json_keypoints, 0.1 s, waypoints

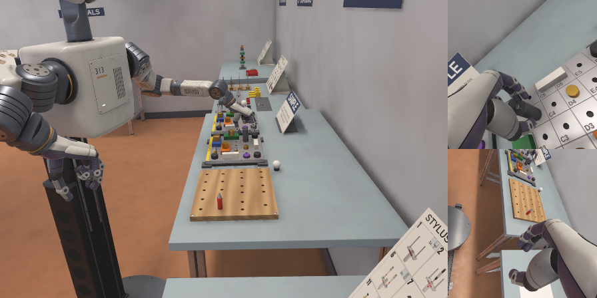R 295 -381 254, 0 1 -100, 26 97 0, 39, tips 15 20 124, 24 74 126, 6 74 125, -10 40 66, -22 39 59. L 401 531 60, 3 1 -100, -96 -28 -3, 35, tips 16 -22 124, 24 -72 125, 7 -72 125, -10 -40 63, -22 -40 57. Base. Camera 792 -872 589, -31 87 -39, 95 31 -5
{"right": {"points": [295.1, -381.9, 374.4, 287.3, -410.0, 254.3, 302.5, -352.6, 254.6], "thumb": [15.2, 19.6, 124.2], "index": [24.0, 74.1, 125.6], "middle": [6.5, 73.9, 125.0], "ring": [-10.0, 40.2, 66.1], "little": [-21.6, 39.5, 59.4]}, "left": {"points": [397.6, 529.7, 180.4, 375.0, 523.2, 59.6, 427.6, 538.3, 61.4], "thumb": [16.1, -22.1, 124.3], "index": [23.7, -71.8, 125.0], "middle": [6.5, -72.1, 125.1], "ring": [-9.8, -40.3, 63.3], "little": [-21.7, -39.5, 56.7]}, "base": [0.0, 0.0, 0.000]}

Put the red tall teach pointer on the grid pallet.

{"right": {"points": [295.0, -381.9, 374.5, 287.1, -410.4, 254.3, 302.5, -352.2, 254.6], "thumb": [14.4, 19.5, 124.2], "index": [24.2, 74.5, 125.6], "middle": [6.6, 74.5, 124.9], "ring": [-10.1, 40.2, 66.2], "little": [-21.4, 39.7, 59.1]}, "left": {"points": [397.7, 524.1, 208.2, 374.9, 517.6, 87.4, 427.8, 532.8, 89.1], "thumb": [15.7, -22.2, 124.2], "index": [23.7, -72.3, 125.2], "middle": [6.5, -72.7, 125.2], "ring": [-9.9, -40.5, 63.8], "little": [-21.7, -39.5, 58.5]}, "base": [0.0, 0.2, -0.001]}
